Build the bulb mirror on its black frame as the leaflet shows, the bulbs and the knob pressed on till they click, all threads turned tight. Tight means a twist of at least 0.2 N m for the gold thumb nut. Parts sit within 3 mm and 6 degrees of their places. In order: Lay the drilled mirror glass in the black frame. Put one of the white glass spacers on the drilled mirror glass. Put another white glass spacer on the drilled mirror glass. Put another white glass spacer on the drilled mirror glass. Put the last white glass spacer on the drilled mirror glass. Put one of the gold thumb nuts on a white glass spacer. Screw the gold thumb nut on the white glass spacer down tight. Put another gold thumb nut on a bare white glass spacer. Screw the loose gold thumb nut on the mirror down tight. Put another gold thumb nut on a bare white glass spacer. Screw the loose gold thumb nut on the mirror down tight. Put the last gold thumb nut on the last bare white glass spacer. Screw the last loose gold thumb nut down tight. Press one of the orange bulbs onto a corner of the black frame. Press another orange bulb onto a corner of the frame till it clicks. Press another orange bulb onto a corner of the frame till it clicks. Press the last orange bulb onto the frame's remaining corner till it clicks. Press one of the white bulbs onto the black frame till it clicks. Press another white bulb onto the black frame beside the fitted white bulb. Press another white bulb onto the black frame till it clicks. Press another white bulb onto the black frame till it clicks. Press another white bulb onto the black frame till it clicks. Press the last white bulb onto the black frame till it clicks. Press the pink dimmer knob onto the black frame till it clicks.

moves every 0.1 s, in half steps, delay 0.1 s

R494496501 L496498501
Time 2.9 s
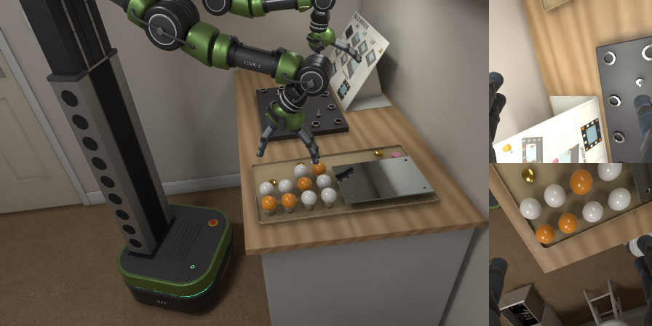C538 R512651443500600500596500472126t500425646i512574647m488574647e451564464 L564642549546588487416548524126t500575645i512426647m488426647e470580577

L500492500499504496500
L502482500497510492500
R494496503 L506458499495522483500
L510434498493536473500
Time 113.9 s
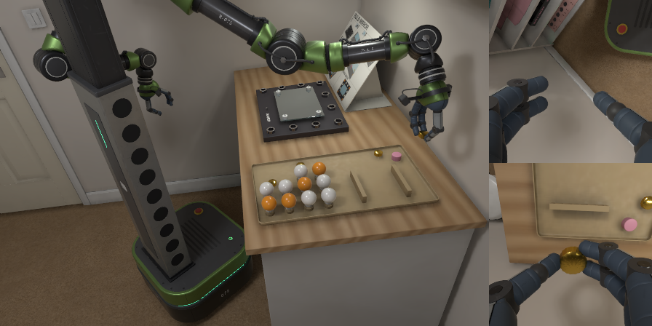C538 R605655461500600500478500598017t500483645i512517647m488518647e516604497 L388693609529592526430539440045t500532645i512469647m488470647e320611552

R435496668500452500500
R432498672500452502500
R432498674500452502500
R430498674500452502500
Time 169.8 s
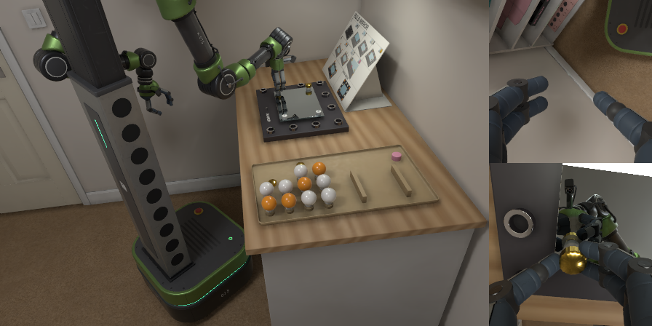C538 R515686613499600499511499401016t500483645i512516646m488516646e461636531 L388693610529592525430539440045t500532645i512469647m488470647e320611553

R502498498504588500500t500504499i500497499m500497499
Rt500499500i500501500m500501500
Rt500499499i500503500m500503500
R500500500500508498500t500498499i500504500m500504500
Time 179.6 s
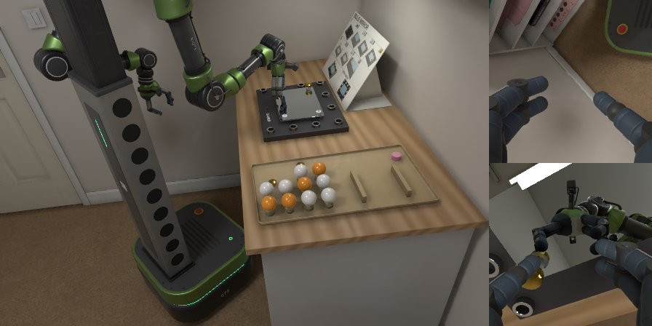C538 R514686599500600500471501404052t500464646i512533646m488533646e450639519 L388693609529592526430539440045t500532645i512469647m488470647e320611553

R448500536
R476500555
R508500555
R539500544t500497501
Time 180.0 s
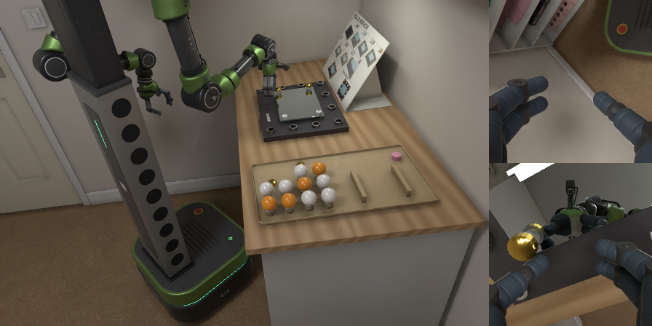C538 R508686606500600500472500404045t500471644i512533646m488533646e451639521 L387693610530592525430539440045t500532645i512469647m488470647e320611553

R547500529t500494501
R542498514t500493501
R528500503
hold
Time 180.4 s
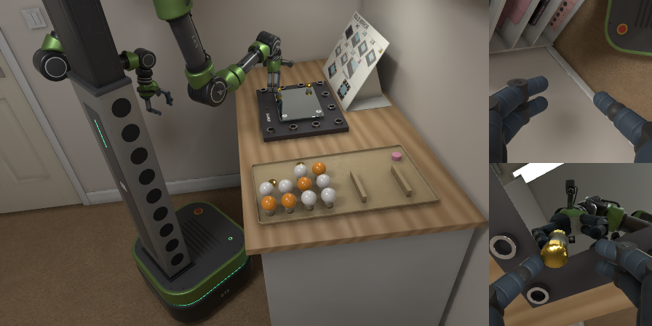C538 R514686610500600500473500404052t500464645i512533646m488533646e455638526 L388693610530592525430539440045t500532645i512469647m488470647e320611553

hold
Rt500501500
Rt500502500
R507500491
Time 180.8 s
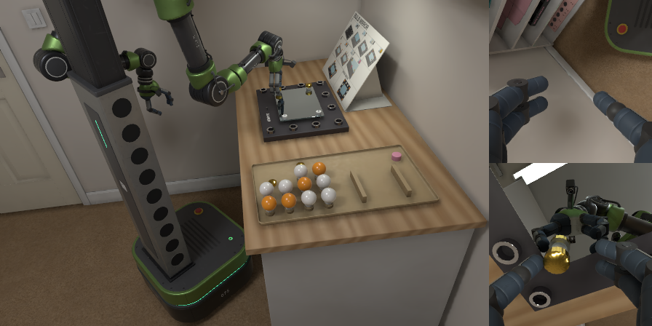C538 R514686609500600500472500404052t500464645i512533646m488533646e455638526 L388693610529592525430539440045t500532645i512469647m488470647e320611553

R526500477t500502500
R528502459t500502500
R512500442
R484500441t500503500
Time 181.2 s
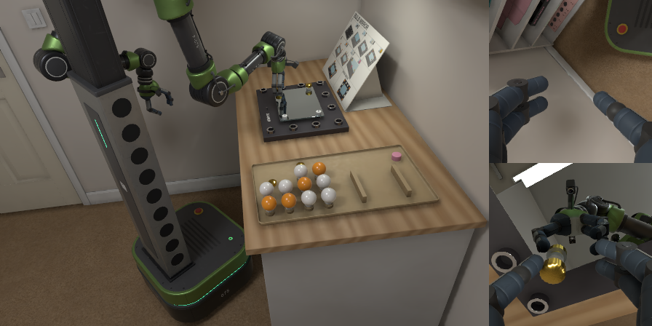C538 R518686605500600500472500404052t500464646i512533646m488533646e455638524 L388693610529592525430539440045t500532645i512469647m488470647e320611553

R457498452t500504500
R443500476
R436500507
R450500538
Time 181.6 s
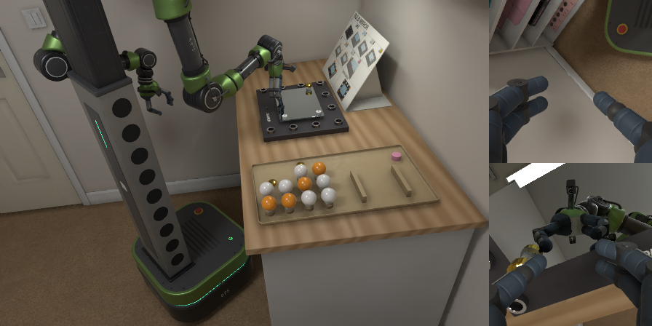C538 R512686599500600500472500404048t500468646i512533646m488533646e450639519 L388693609529592526430539440045t500532645i512469647m488470647e320611553

R474498559
R507500564t500498500
R540500552t500497500
R552500533t500495500
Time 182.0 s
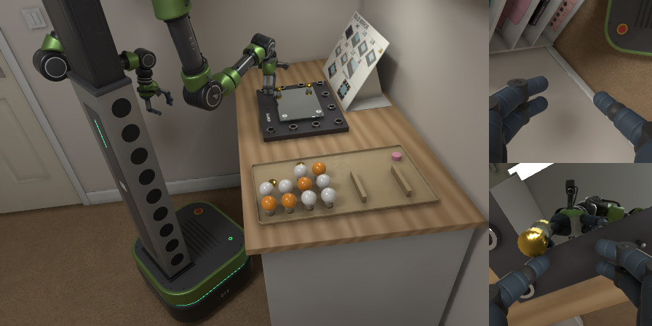C538 R509686609500600500472500404048t500468645i512533646m488533646e452638523 L388693610530592525430539440045t500532645i512469647m488470647e320611553

R542498516t500496500
hold
hold
Rt500501500
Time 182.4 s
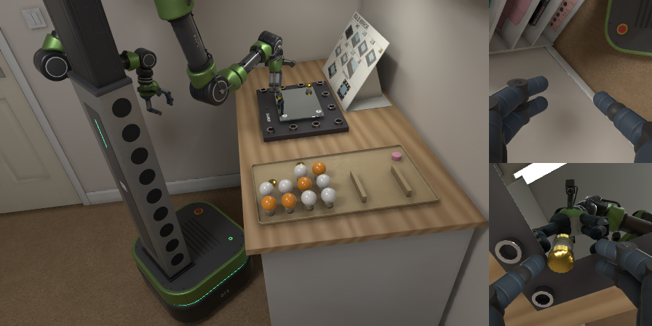C538 R514686611500600500472500404051t500465645i512533646m488533646e455638527 L388693610529592525430539440045t500532645i512469647m488470647e320611553

hold
hold
R500502504500464500500t500508500i500492500m500492500
R503504510500426500500t500502499i500499500m500499500
